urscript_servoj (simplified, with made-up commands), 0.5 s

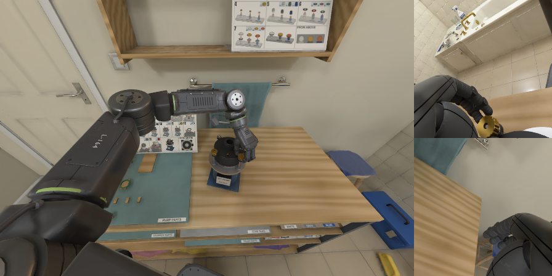R joints 27 105 -4 120 97 -71 29, 419 -385 382, 0 0 -100, 100 0 0, 81, tips 13 -10 103, 18 89 104, 3 90 105, -11 90 102, -24 88 86. L joints 97 22 -100 77 134 -75 -79, 490 6 224, 0 1 -100, 60 80 0, 25, tips 13 -20 105, 21 -58 105, 5 -58 105, -8 -34 50, -18 -33 45. Torso joints 719. Base. Head 18 42. Camera 133 24 616, 71 23 -67, 31 -95 0
right: servoj([0.4795, 1.8355, -0.0726, 2.0927, 1.6851, -1.2319, 0.5143])
right: rq_move(0)
right: set_thumb([0.013, -0.010, 0.103])
right: set_index([0.018, 0.089, 0.104])
right: set_middle([0.003, 0.090, 0.105])
right: set_ring([-0.011, 0.090, 0.102])
right: set_little([-0.024, 0.088, 0.086])
left: servoj([1.6846, 0.3806, -1.7413, 1.3519, 2.3333, -1.3016, -1.3751])
left: rq_move(176)
left: set_thumb([0.013, -0.020, 0.105])
left: set_index([0.021, -0.058, 0.105])
left: set_middle([0.005, -0.058, 0.105])
left: set_ring([-0.008, -0.034, 0.050])
left: set_little([-0.018, -0.033, 0.045])
set_torso([0.719])
set_base([0.000, 0.000, 0.0000])
set_head([0.3131, 0.7314])

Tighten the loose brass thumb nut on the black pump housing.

right: servoj([0.4847, 1.8342, -0.0796, 2.0920, 1.6839, -1.2310, 0.5123])
left: servoj([2.0286, 0.5000, -2.1433, 1.8297, 1.9781, -0.5264, -0.1310])
left: rq_move(174)
left: set_index([0.020, -0.058, 0.105])
left: set_middle([0.005, -0.059, 0.105])
left: set_ring([-0.008, -0.034, 0.053])
left: set_little([-0.017, -0.033, 0.047])
